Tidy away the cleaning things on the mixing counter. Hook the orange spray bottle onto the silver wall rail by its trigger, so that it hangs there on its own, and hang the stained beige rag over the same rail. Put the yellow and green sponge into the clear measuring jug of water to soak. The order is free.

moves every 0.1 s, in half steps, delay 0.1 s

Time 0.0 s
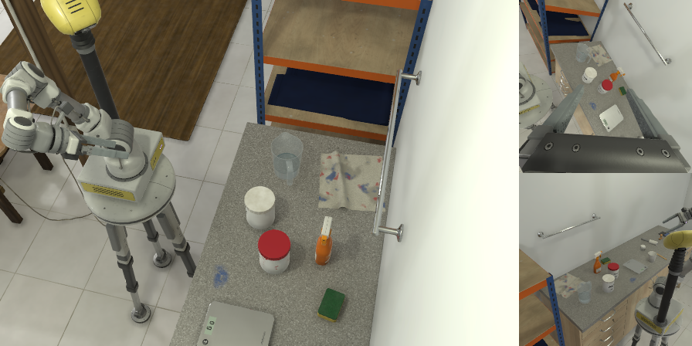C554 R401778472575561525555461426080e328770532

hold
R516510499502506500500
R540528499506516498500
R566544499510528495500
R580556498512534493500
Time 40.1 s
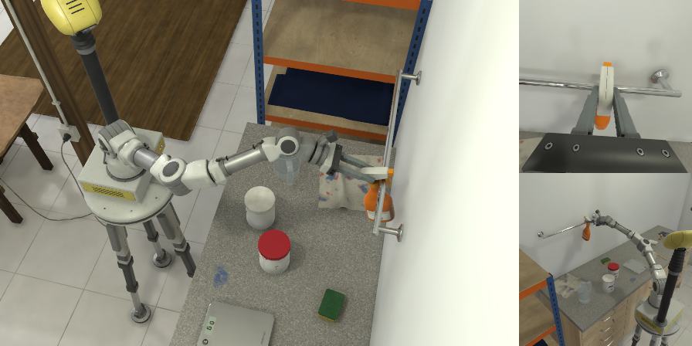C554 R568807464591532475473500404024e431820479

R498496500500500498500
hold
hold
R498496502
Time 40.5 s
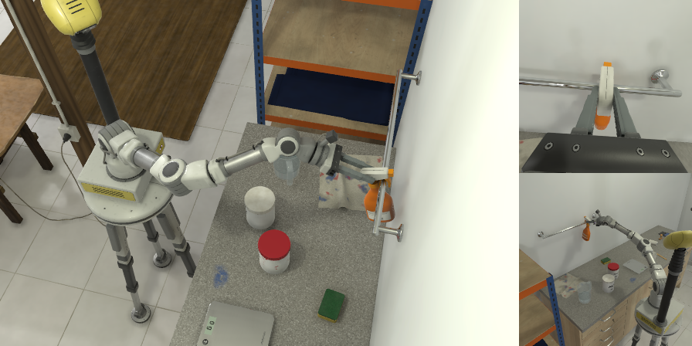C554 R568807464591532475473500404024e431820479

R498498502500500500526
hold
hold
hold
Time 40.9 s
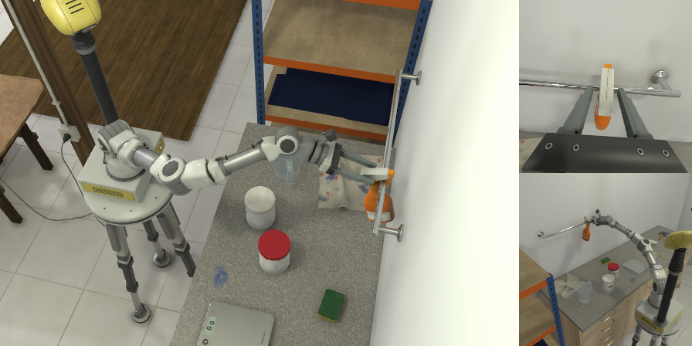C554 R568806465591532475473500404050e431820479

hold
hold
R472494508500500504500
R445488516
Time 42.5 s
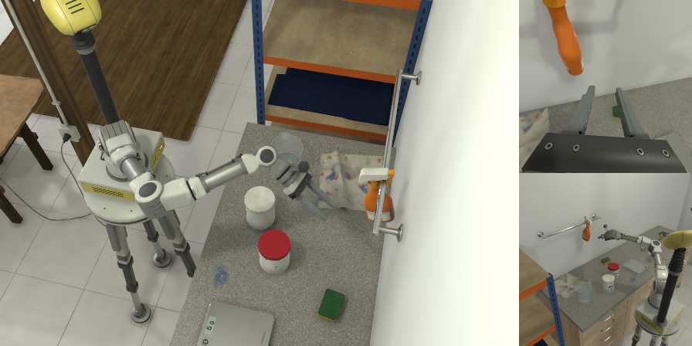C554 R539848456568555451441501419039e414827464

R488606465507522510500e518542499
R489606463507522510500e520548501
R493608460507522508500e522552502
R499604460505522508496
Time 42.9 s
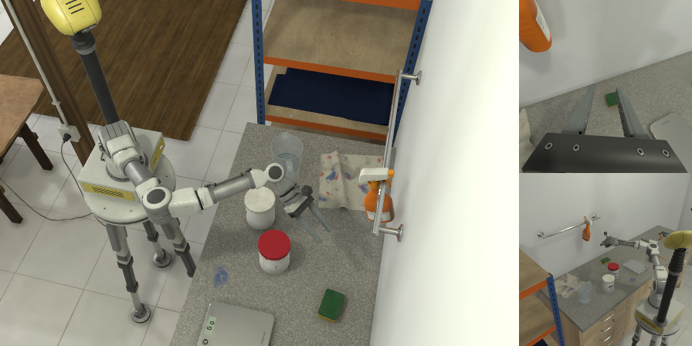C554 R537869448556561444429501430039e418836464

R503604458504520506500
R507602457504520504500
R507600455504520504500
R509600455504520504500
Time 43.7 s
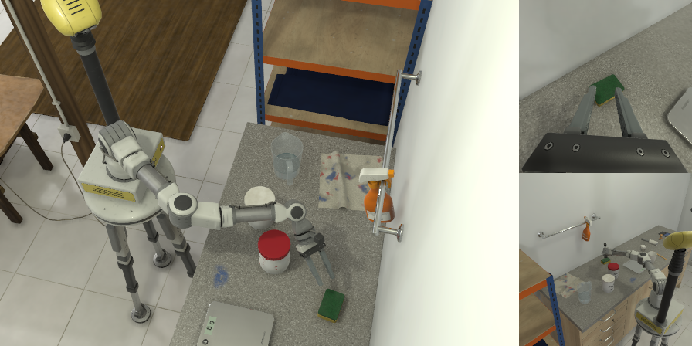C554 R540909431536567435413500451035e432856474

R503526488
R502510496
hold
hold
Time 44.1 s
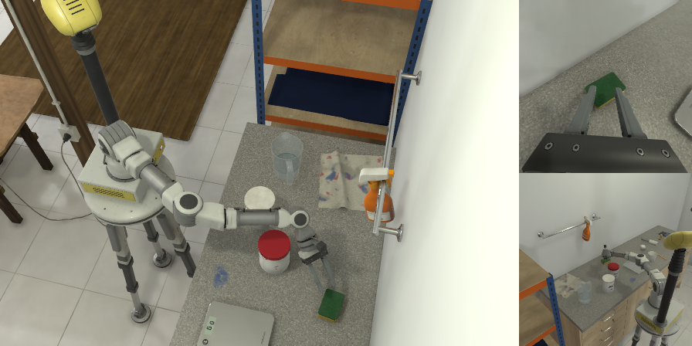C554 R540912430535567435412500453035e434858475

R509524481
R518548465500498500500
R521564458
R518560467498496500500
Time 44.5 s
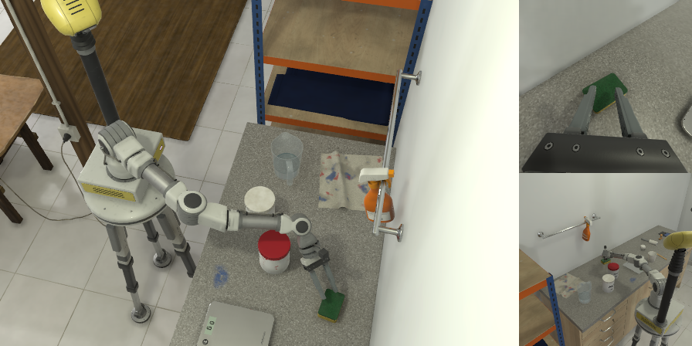C554 R544921423535567435412500453035e438862480

R509546481498492500500
R502532494500486500500
R498514500500476500500
R496510502500466500500
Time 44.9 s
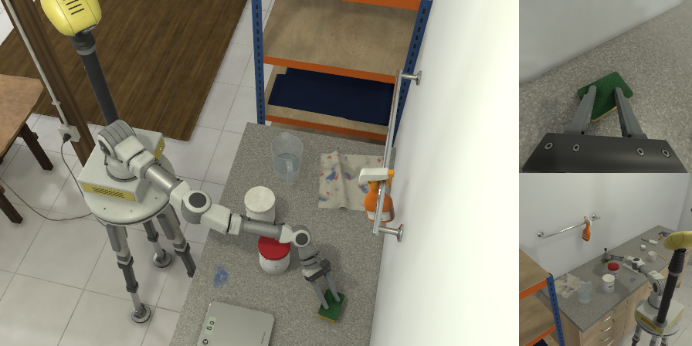C554 R544926422543567439419500442035e436865479

R494508504500460500500
R492506507502460500500
R493506509502460500500
R493506509502458502500e452508469
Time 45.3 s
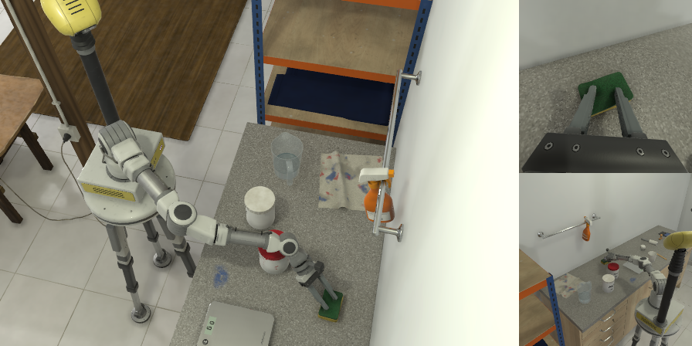C554 R543926423559566454438500422035e425865470

R490506507500458502500e456508473
R491506509500460502500
R491508509500460502500
R491504509502462502500
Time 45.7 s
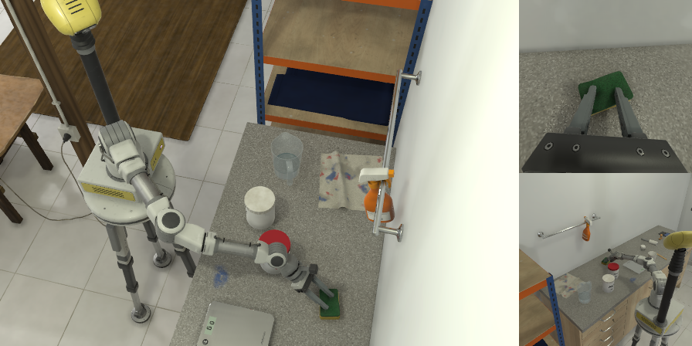C554 R542926424568567469459499409035e418866465

R490488507502470500500
R492470505500482500505
R496458506500500500500
R499460508500518500510
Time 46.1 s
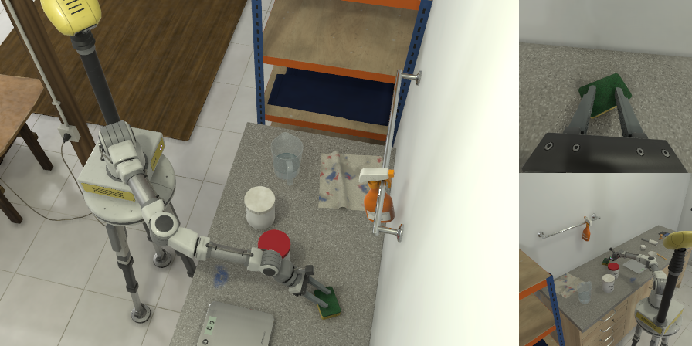C554 R540921426571566478470500405040e414864462

R499476510500530500500
R499490512498536498507
R499498514498540498500e519502511
R497498512498540498506
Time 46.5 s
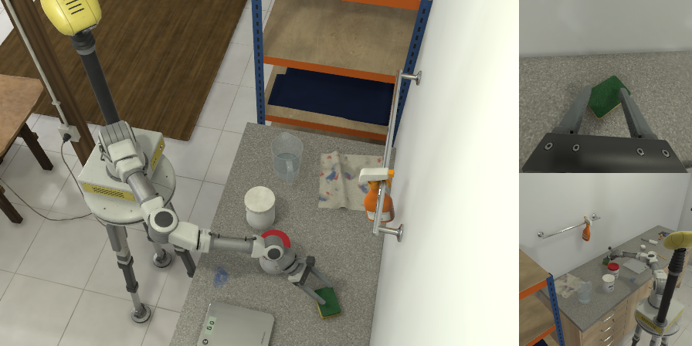C554 R540918428564566461449499414053e416860463

R497498512498540498500
R495500512498540498506
R495500512498540496500
R495500512498540498507
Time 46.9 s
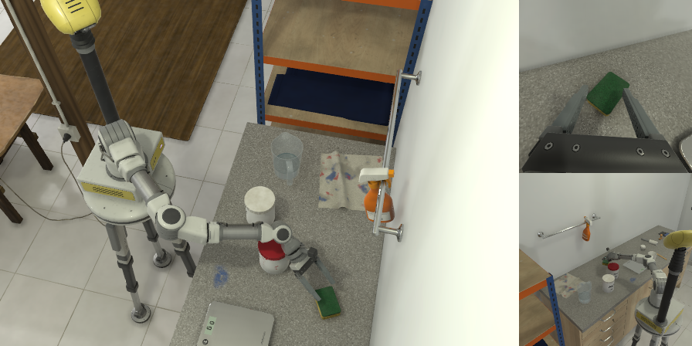C554 R539918430552564443427499432065e422861467

R495500514498540498500
R495498514498540498506
R493500515498540498500
R493500513498536498500
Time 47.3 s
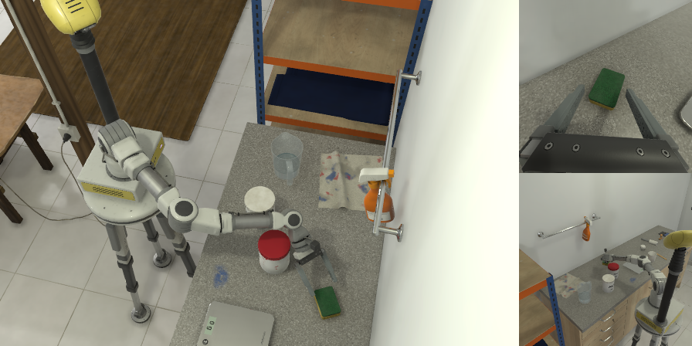C554 R538918433535562430411500455078e432862474

R495500512498530500500
R497500508498522500500
R498500506500512500500
hold
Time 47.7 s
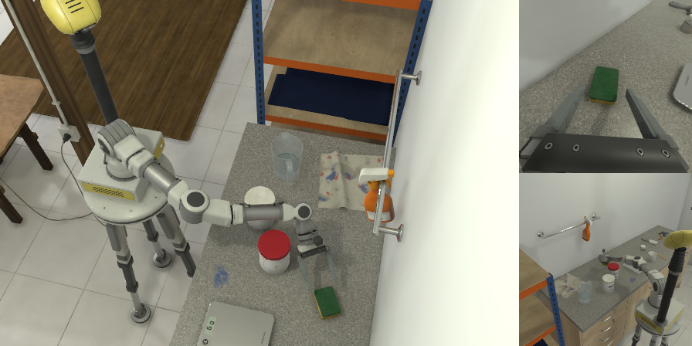C554 R537918435524562425405500470078e438862481

hold
hold
R507520481
R514540465500502500500
R515552461
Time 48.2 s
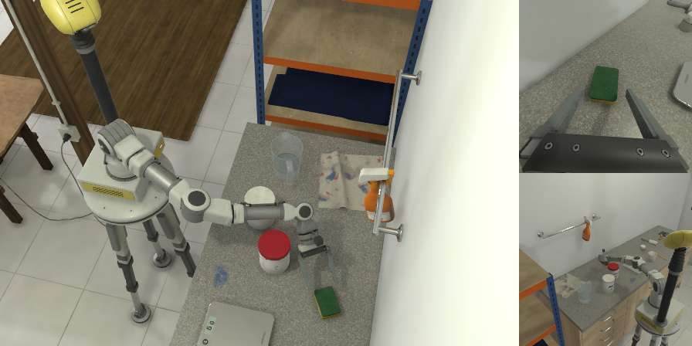C554 R538922431523562425404500471078e440864484

R514548467
R508544471
R508538477
R505522488
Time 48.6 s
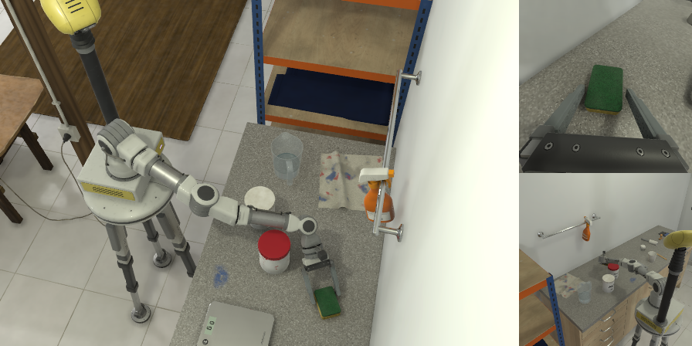C554 R540931425522562425404500471078e446869493

hold
R500500498
R500500500500500500472
hold
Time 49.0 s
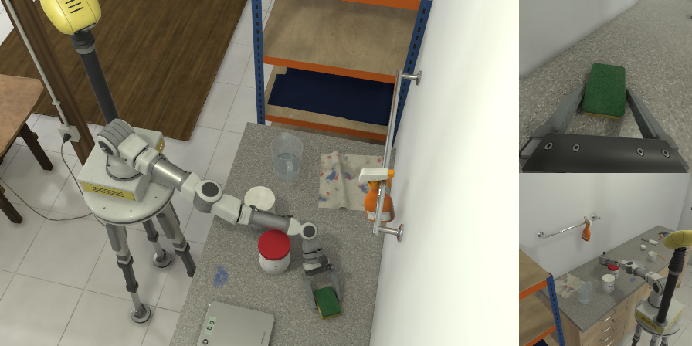C554 R541932425523562425404500471078e447870495

hold
hold
hold
R500502500
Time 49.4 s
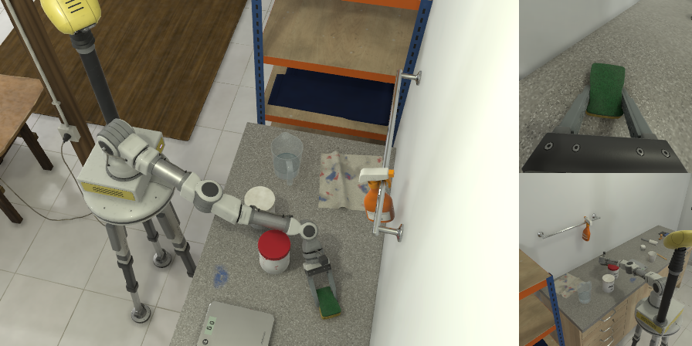C554 R541932425523562425404500471051e447870495

hold
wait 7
R500470504
R499436508
R495402512e472454442
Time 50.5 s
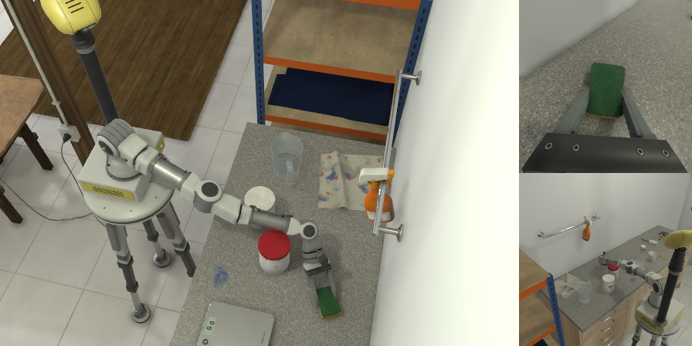C554 R541928426523562425404500471051e445867490

R493394521500498500500
R495392538502490504500
R492402555506482506500
R489424577511474509500
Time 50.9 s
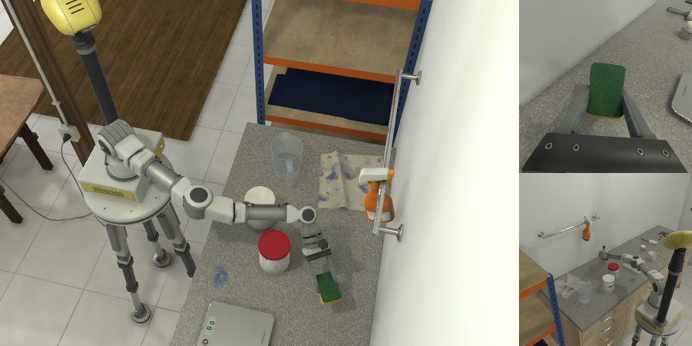C554 R540907432525563426406499467051e437856479

R488442591513468511500
R489456597513466511500
R489460597513464511500e470476474
R489462601513464511500
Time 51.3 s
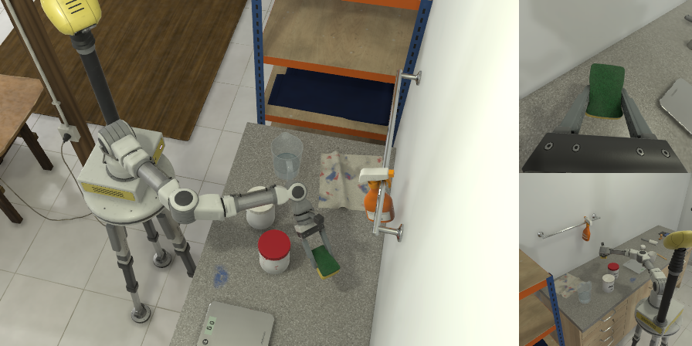C554 R537896450536570438415496447051e430848471

R489462601515464511500
R487464603515464513500
R485466605515464513500e492484495
R483468609515464515500
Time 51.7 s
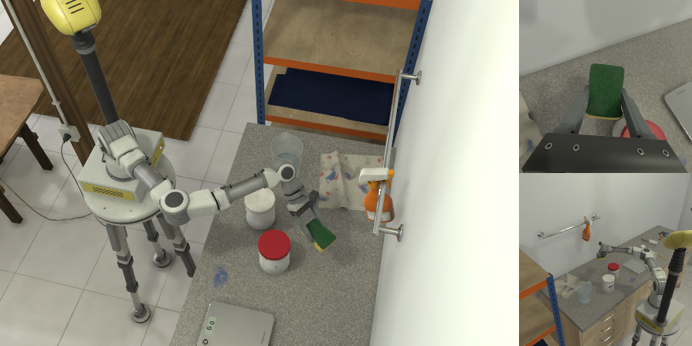C554 R534888471543578455432496427051e426844469

R482472614515466517500
R482476618515470519500
R480480620513472519500e528484524
R478484620513474521500e534492530
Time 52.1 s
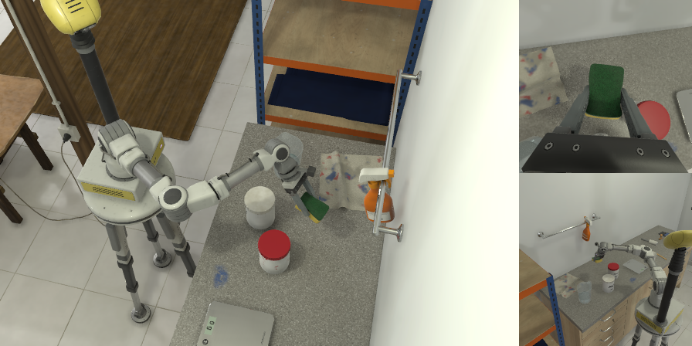C554 R530882494541587474451497413051e430840472

R476490618514478523500e539494535
R476494618514482525500e547490545
R474500618512484527500e550494551
R474502618510486527500e550494557
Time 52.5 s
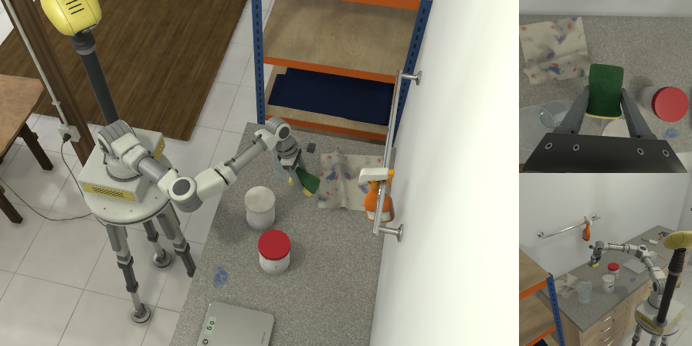C554 R525881518529595487465498406051e438838480

R472506618510486527500e552498563
R472508618510488529500e549488567
R472508616510490529500e545476571
R474508612508490528500e539470573
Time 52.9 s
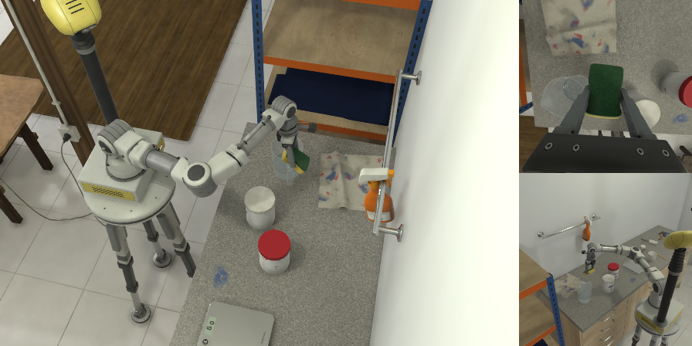C554 R519882542510599496475498403051e448835494

R475506606508490526500e537476576
R480504586507492522500e528488562
R486504561507494516500e519492545
R492502531
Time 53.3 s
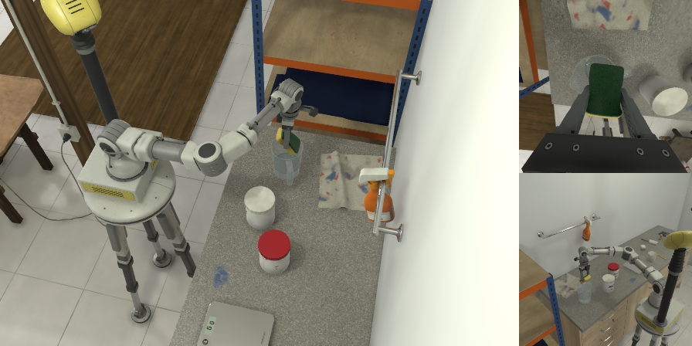C554 R514883562494600501481499402051e454832507

hold
hold
hold
hold
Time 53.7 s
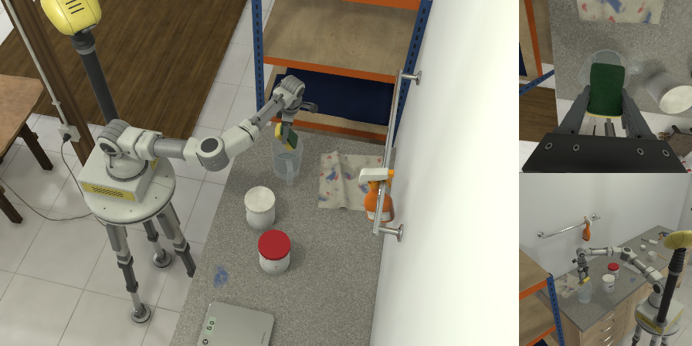C554 R513883565492600502482500402051e455832508

R500530500
R500562500
R500584500
R500588500
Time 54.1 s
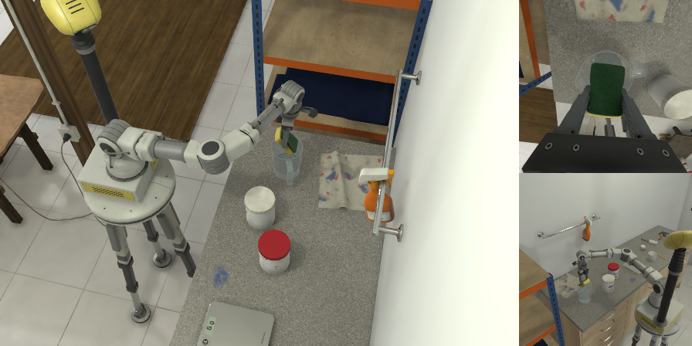C554 R513893565492600502482500402051e455836507

R500584500e506548498
R500576500e506546500
R500574500500500500500e502540498
R500572500e502536500
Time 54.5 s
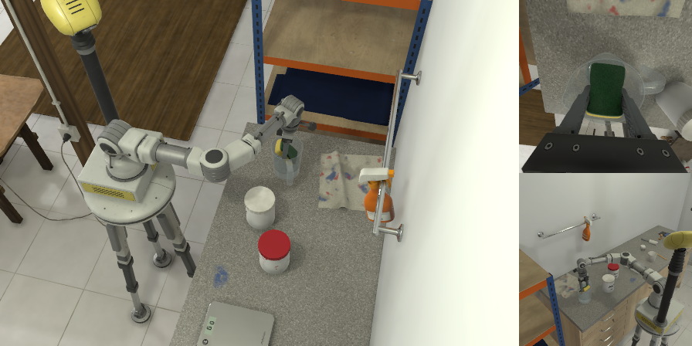C554 R513910565492600502482500402051e456845506

R500566500e502534500
R502552500
R500530500
hold
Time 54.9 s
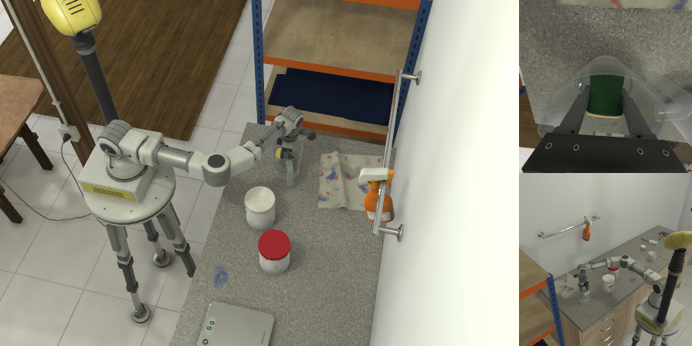C554 R513921565492600502482500402051e456851506

R500500500
R500500500
hold
R500500500500500500517
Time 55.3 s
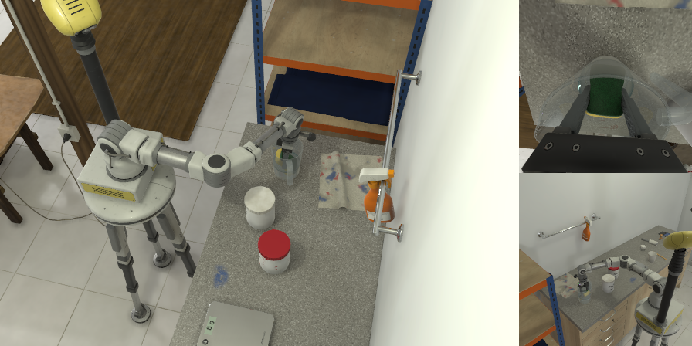C554 R513921565492600502482500402051e456851506

hold
hold
hold
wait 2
R500468500
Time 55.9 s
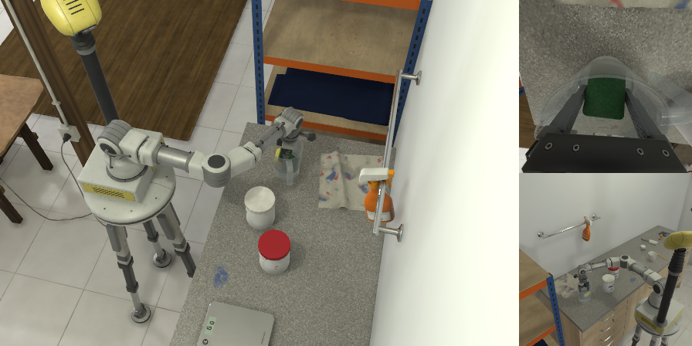C554 R513921565492600502482500402068e456851506

R500436500
R500410500e498458498
R500408500
R502404500500502500500
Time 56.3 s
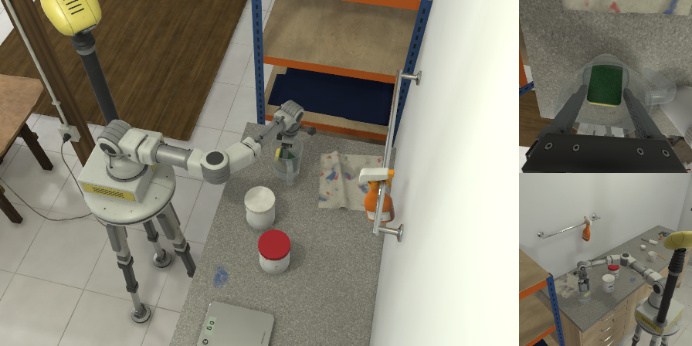C554 R513907565492600502482500402068e455843506

R508408497502506500500
R522436494504520496500
R535472490506532494500
R543496485507538491500e497508492
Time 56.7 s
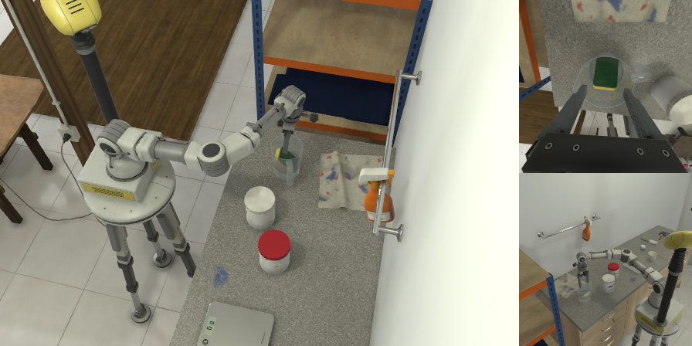C554 R517892564495600505470503405068e455836506

R545500485509540491500
R543500485509538489500
R545500485509538489500
R545500485507538489500
